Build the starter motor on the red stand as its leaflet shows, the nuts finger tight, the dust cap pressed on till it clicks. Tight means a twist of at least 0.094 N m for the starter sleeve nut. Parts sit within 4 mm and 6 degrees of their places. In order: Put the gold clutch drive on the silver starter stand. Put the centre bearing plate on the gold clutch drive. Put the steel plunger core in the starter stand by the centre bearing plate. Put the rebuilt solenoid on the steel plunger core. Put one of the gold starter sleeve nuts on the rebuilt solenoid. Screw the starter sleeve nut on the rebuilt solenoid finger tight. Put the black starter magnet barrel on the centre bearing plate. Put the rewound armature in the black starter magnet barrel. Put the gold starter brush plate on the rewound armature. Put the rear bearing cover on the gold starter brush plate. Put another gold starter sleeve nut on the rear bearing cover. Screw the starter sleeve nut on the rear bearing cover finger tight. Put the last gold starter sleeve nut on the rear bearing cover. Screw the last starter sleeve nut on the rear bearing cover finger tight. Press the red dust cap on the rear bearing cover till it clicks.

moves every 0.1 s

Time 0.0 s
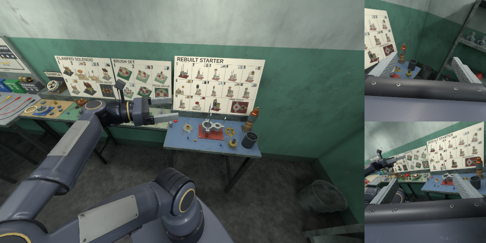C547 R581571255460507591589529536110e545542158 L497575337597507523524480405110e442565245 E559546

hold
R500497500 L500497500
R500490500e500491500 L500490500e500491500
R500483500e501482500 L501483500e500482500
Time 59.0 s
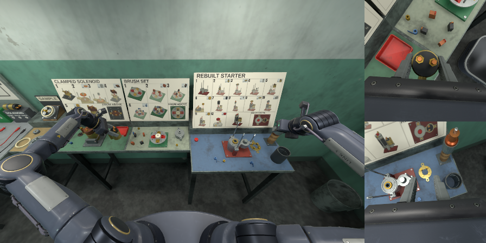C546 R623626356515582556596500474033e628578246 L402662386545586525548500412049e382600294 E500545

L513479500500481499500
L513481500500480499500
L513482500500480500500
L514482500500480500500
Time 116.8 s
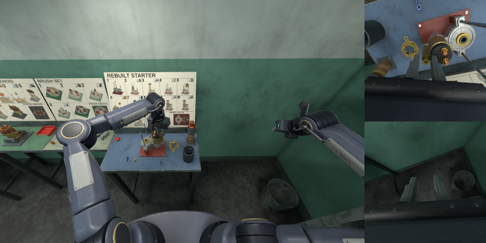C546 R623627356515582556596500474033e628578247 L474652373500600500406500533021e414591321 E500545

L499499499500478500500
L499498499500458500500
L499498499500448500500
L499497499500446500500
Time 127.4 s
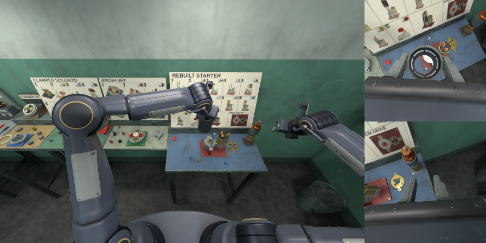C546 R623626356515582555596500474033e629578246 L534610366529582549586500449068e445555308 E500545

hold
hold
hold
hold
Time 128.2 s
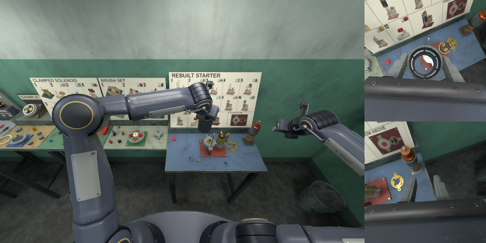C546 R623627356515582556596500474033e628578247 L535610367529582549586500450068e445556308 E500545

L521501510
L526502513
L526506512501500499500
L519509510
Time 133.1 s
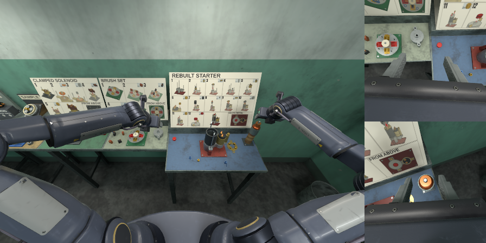C546 R616632383516582555596500473052e627584275 L464625366507582557599500488076e417545277 E500545

L439500493500491500500
L439501493500491500500
L440501493500490500500
L439500493500490500500
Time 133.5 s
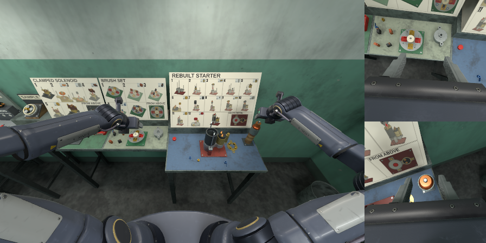C546 R616632383516582555596500473052e627584275 L440625364499582558600500502076e416543265 E500545

L440500493500491500500
L438501493500491500500
L439501493500491500500
L439501492500490500500
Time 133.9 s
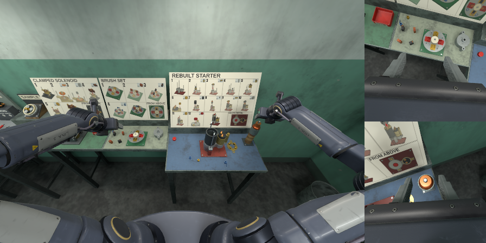C546 R616632383516582555596500473052e627584275 L415626362492582557599499514076e417541259 E500545

L441500493500491501500
L441500492500493501500
L444500493500494500500
L457500494
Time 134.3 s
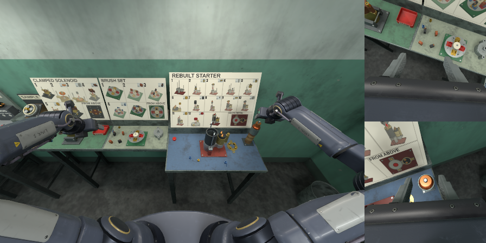C546 R616632383516582555596500473052e627584275 L392626360486582556597500524076e415542258 E500545

L470500495
L485500497
hold
hold
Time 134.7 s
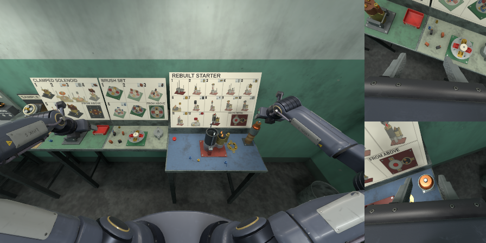C546 R616632383516582555596500473052e627584275 L386626359486582556597500524076e413543258 E500545

L500499499
hold
hold
R500498498
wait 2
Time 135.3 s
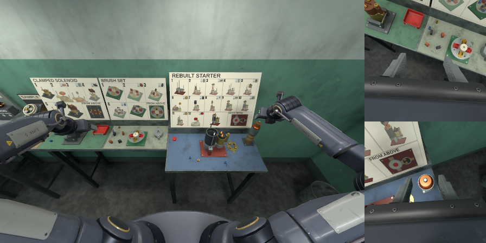C546 R617632383516582555596500473052e627584275 L386626359486582556597500524076e413543258 E500545

hold
R501504504
R501511508
R501520508
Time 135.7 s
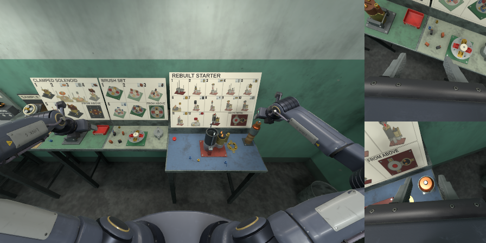C546 R617634385516582555596500473052e627585277 L386626359486582556597500524076e413543258 E500545

R501526504
R500526501
R500522500
R500513499
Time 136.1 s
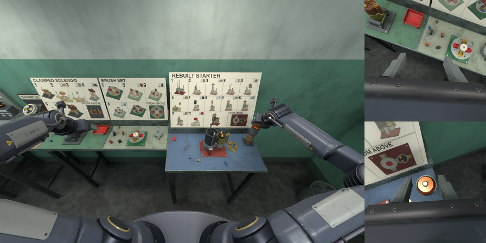C546 R617645386516582555596500473052e628590279 L386626359486582556597500524076e413543258 E500545

R500506499
hold
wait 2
R500499499500500500460
R500499499500500500460
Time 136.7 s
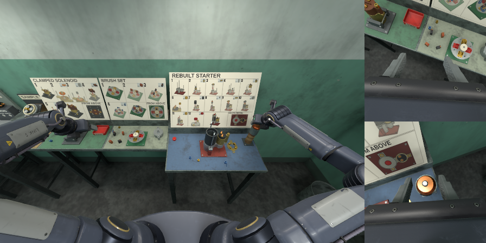C546 R617646386516582555596500473052e628591279 L386626359486582556597500524076e413543258 E500545

R500499499500500500460
hold
R499499499500500500460
R499499499500500500470
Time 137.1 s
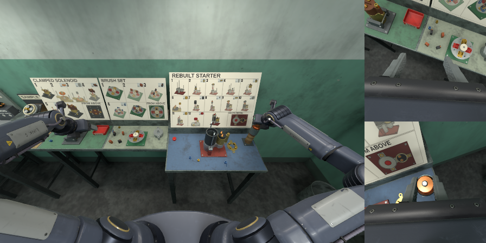C546 R617646386516582555596500473028e628591279 L386626359486582556597500524076e413543258 E500545

hold
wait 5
R500496499e501503499
R500492499
R500482499
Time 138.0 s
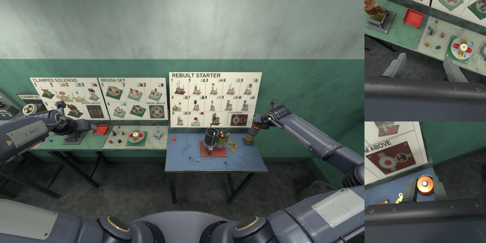C546 R617646386515582554596500473028e628591279 L386626359486582556597500524076e413543258 E500545

R499471499 L499499498
R499460498
R499451498
R499442498
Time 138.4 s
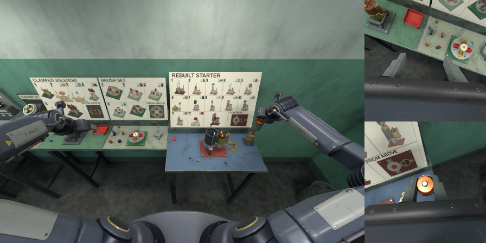C546 R617635386515582554596500473028e626585278 L386626359486582556597500524076e413543258 E500545

R496442498e491482501
R485447496e490482502
R470455494e487479502
R457463491
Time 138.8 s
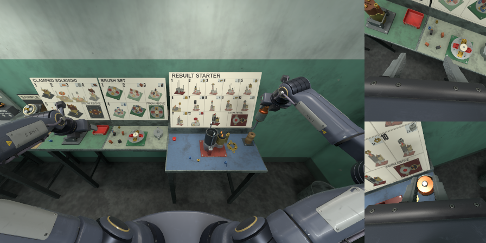C546 R611612385515582554596500473028e621577278 L386626359486582556597500524076e413543258 E500545

R450470489501500500500
R449475488
R447477488
R448480489
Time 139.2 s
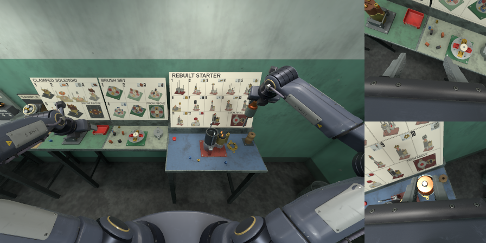C546 R594603382515582555596500473028e615568279 L386626359486582556597500524076e413543258 E500545

R445482489e483488512
R446484488501500500500
R446485488
R446488488
